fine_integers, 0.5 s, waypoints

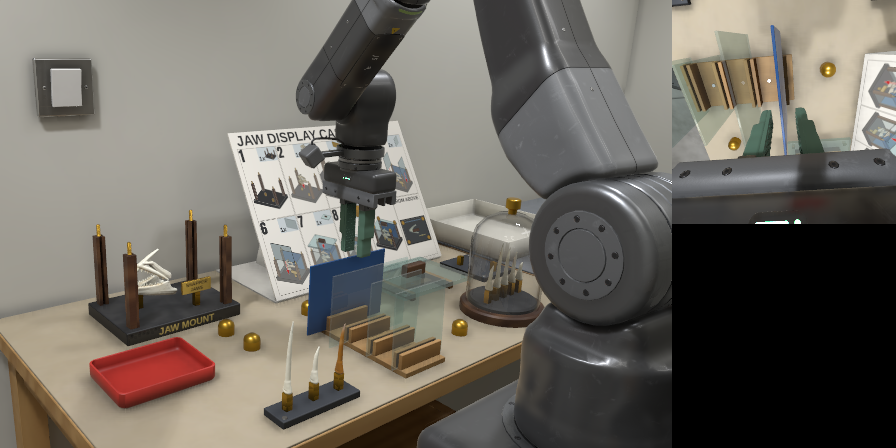R 513 -118 131, 0 0 -100, 100 -1 0, 25. Base. Camera -178 545 436, 72 -64 -27, -66 -75 4
51274,-11784,13106,-22262,-22131,19,2485,0,0,0

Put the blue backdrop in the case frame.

51268,-11798,10550,-22266,-22134,14,0,0,-1,-1
